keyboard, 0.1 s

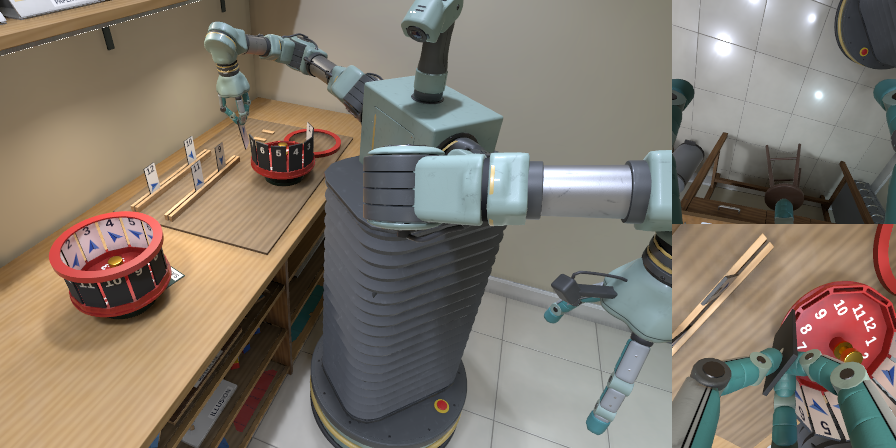R -273 551 1233, 9 99 11, 99 -9 -5, 0, tips 0 -10 146, 5 5 145, -6 4 146. L 329 419 295, 0 100 0, -43 0 90, 142, tips 0 82 147, 71 -41 147, -71 -41 147. Base. Camera 759, 2 61 79, 100 -3 0

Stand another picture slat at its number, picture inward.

R> f1 z7
